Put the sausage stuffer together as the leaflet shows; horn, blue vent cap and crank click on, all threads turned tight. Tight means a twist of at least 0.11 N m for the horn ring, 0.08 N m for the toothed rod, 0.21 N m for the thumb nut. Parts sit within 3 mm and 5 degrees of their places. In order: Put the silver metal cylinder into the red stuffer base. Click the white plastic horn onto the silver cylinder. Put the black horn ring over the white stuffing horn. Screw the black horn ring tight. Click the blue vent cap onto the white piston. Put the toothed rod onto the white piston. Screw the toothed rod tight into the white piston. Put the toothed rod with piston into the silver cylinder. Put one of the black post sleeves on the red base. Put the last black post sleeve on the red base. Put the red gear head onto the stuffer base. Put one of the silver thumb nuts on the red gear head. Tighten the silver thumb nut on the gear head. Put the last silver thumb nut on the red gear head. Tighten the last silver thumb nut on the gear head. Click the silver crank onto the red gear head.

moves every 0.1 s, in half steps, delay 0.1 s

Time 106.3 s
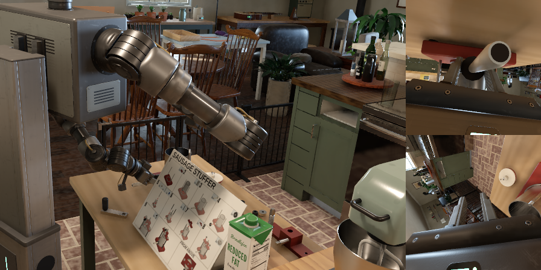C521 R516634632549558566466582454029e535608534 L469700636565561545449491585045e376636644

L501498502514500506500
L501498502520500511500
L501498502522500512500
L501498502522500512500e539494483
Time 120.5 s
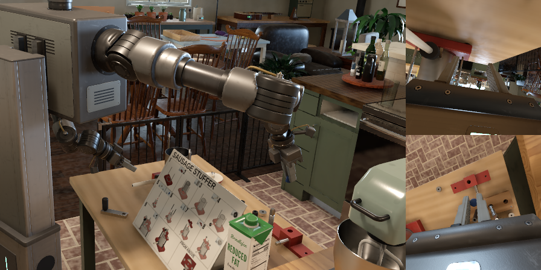C521 R577649553533592520544503410014e542568482 L440693651568561541449501586056e354623667

R537574598504466491500e514568563
R537572598505468490500e509568566
R532570597505468488500e505566567
R519572596505468488500
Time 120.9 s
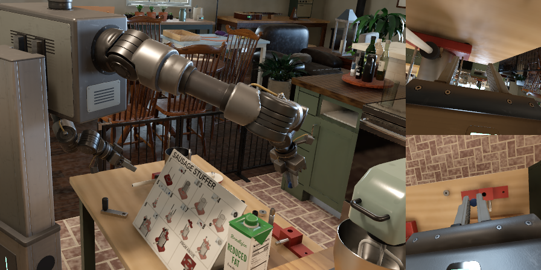C521 R584663572532590529563503422014e544582495 L440693651568561541449501586056e354623667

R498568594505470488500
R465562587505472490500
R429546572504478491500
R400530550502484493500
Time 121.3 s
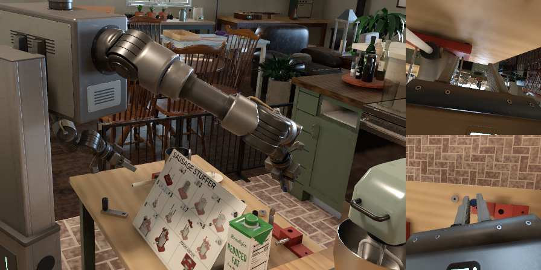C521 R579675589532587537576500435014e542592505 L440693651568561540449501586056e354623667

R384512529
R379502512
R379498506
R387498504
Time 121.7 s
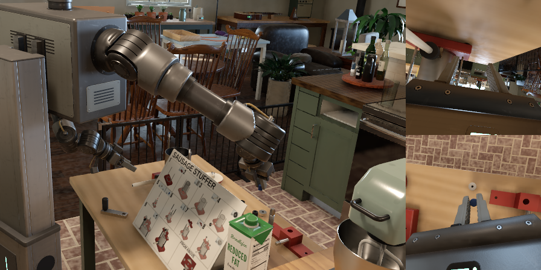C521 R557676593532586539578499438014e540597504 L440692651568561541449501586056e354623667

R404498505
R428500504
R453498503500498500500
hold
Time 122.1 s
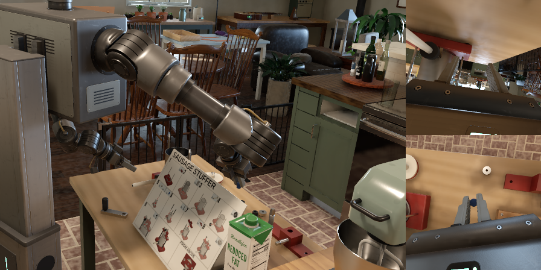C521 R542676594532586539578499438014e538600505 L440693651568561541449501586056e354623667

R492500500
hold
hold
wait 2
B500500503
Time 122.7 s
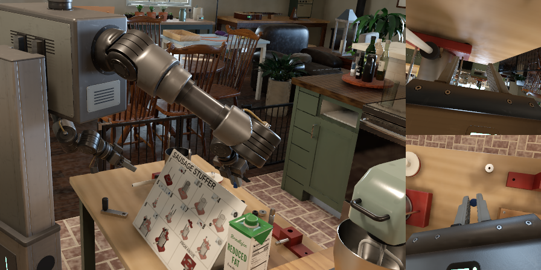C521 R541676594532586539579499438014e538600506 L440693651568561541449501586056e354623667

B500500516
B500500535
R499500502 L497500503 B500500551
R497500505 B500500557
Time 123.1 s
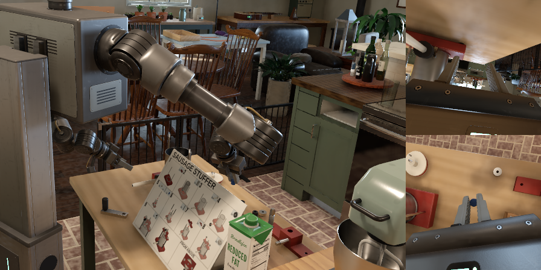C521 R537676606528586542584500445014e542600518 L431692654564561546441500581056e344623663

B500500554
B500500543
B500500523
L503498497
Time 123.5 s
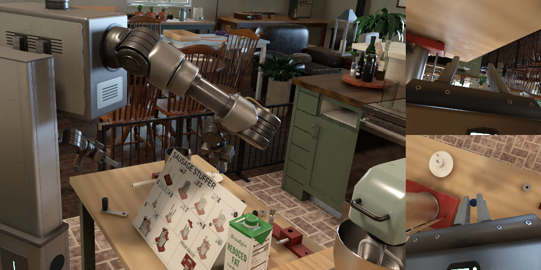C521 R528676624523586545590499456014e544601537 L417693659558561554432501573056e330623656

R503500495 L505500496
L504500499
hold
hold
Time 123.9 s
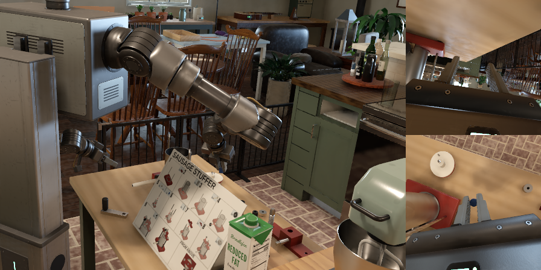C521 R529676623523586545590499456014e544600536 L418692658558561554432500573056e330623656

L498500501
hold
hold
R499506519
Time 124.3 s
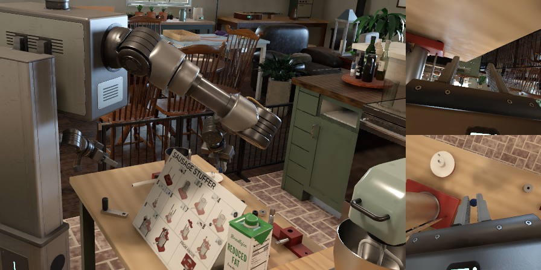C521 R529676623523586545590499456014e544600536 L418692658558561554432501573056e330623656

R497512540
R496522574
R497530597
R495536612
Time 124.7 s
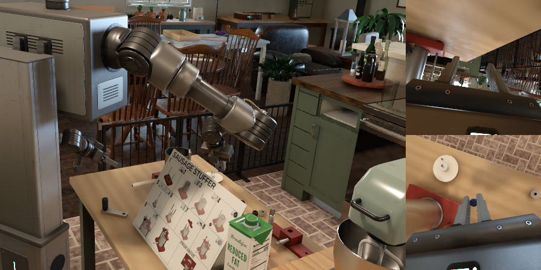C521 R528680635523586545590499456014e541606546 L418692658558561554432501573056e330623656

R493536614
R494534616
R494534616
R496534616500500500500
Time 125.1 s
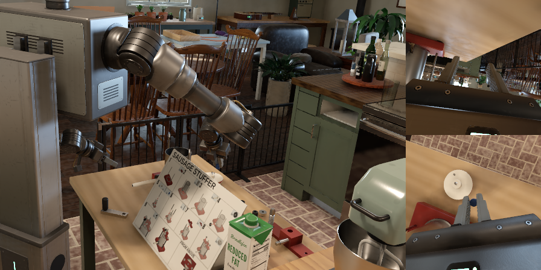C521 R527687657522587545590499456014e532611565 L418692658558561554432500573056e330623656

R495536614
R496540601
R495546583
R499544548
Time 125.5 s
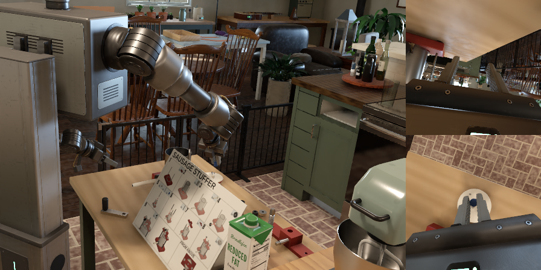C521 R526695677522587544590500456014e520612585 L418693658558561554432501573056e330623656

R500538521
R502524501
hold
hold
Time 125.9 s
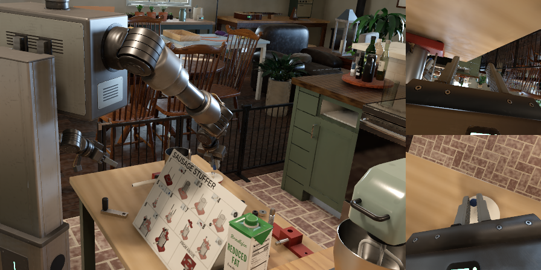C521 R526700679522587545590499456014e515613589 L418692658558561554432501573056e330623656

hold
hold
hold
hold
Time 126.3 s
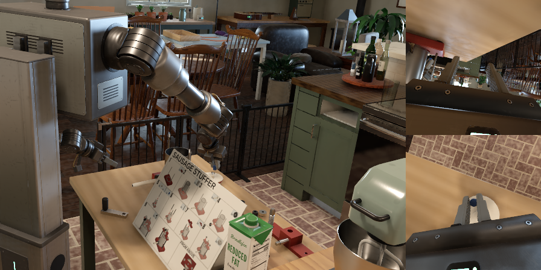C521 R526700679522587545590499456014e515613589 L418693658558561554432501573056e330623656

R500504500
R498508501
R496512501
R498512501502500499500
R498510501
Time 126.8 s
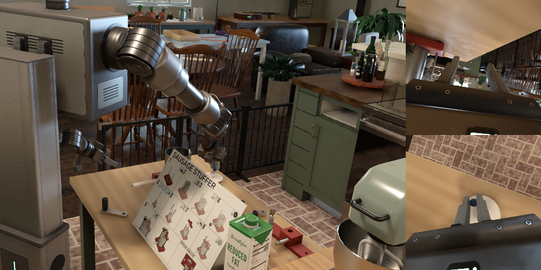C521 R526702679523586545590499456014e514614590 L418693658558561554432501573056e330623656

R498510501
R500510500
R500512500
R500512500
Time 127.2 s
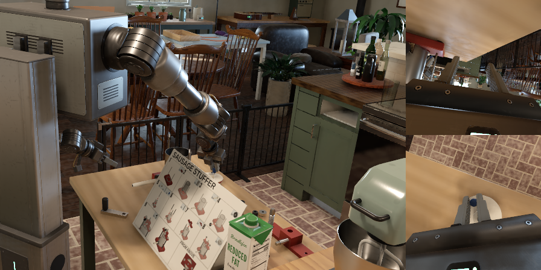C521 R526704679523586545590500456014e512615590 L418693658558561554432501573056e330623656

R500510500
R500506500
hold
hold
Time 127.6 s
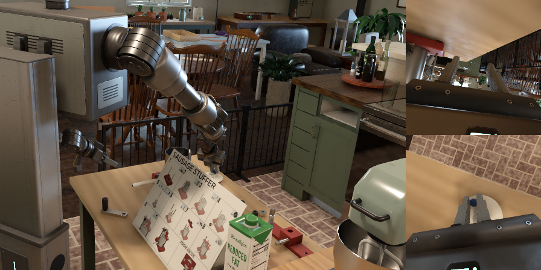C521 R526705679523586545590500456014e511615591 L418692658558561554432501573056e330623656

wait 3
R498502501
hold
hold
R499504498
R499508498
R499510498
R499512498
hold
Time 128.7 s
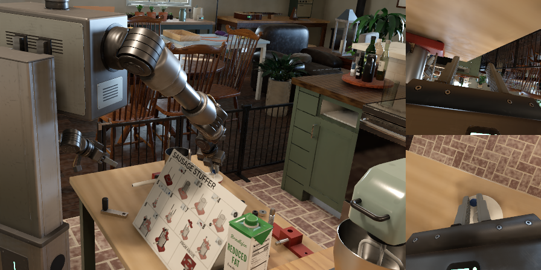C521 R526705679523586546590500456014e511615591 L418692658559561554432501573056e330623656

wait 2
R499514498
R499516496
R499520496
R499522496
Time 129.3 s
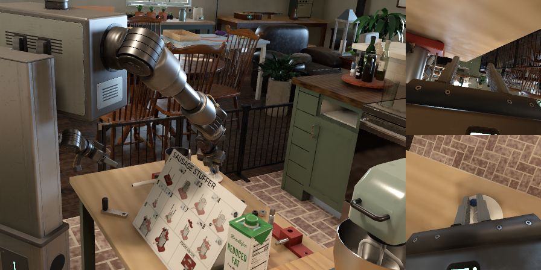C521 R526705679523586546590500456014e511615591 L418692658559561554432501573056e330623656

hold
hold
hold
hold
